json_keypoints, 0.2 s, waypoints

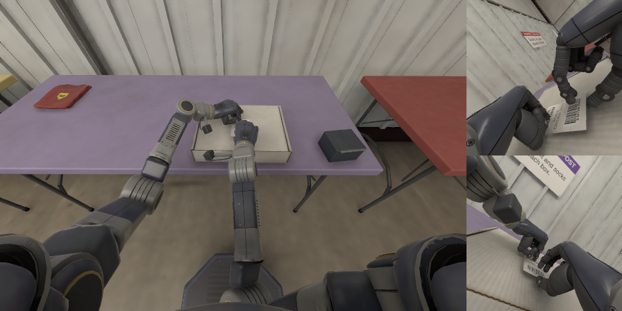R 567 -28 101, 64 -2 -77, 76 -11 64, 14, tips 15 32 124, 24 61 125, 6 61 126, -10 40 66, -21 39 60. L 663 -26 83, 24 -50 -83, -35 75 -56, 0, tips 21 -44 80, 17 -48 124, 6 -44 74, -10 -40 66, -22 -39 60. Base. Camera 106 1 561, 61 0 -79, 0 -100 0
{"right": {"points": [489.9, -25.5, 192.4, 554.4, -26.3, 89.8, 579.8, -30.1, 111.3], "thumb": [14.8, 32.3, 124.3], "index": [23.6, 60.7, 125.4], "middle": [6.2, 61.0, 125.5], "ring": [-9.7, 40.3, 65.9], "little": [-21.1, 38.9, 59.6]}, "left": {"points": [634.1, 34.2, 182.3, 659.6, -18.6, 77.2, 666.6, -33.7, 88.3], "thumb": [20.8, -44.2, 80.1], "index": [17.2, -48.0, 124.5], "middle": [6.2, -43.6, 74.0], "ring": [-10.1, -40.0, 66.2], "little": [-22.3, -38.9, 59.6]}, "base": [0.0, 0.0, 0.000]}

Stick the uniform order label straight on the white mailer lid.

{"right": {"points": [485.9, -25.6, 191.7, 550.3, -26.4, 89.0, 575.7, -30.2, 110.5], "thumb": [14.6, 32.1, 124.3], "index": [23.6, 60.6, 125.4], "middle": [6.2, 60.9, 125.6], "ring": [-9.7, 40.2, 65.6], "little": [-21.3, 39.4, 59.3]}, "left": {"points": [634.8, 32.7, 173.2, 659.3, -19.3, 67.4, 666.4, -34.4, 78.3], "thumb": [20.8, -44.3, 79.9], "index": [16.2, -52.0, 125.5], "middle": [5.9, -43.2, 73.8], "ring": [-10.3, -40.1, 65.7], "little": [-22.5, -39.0, 59.2]}}
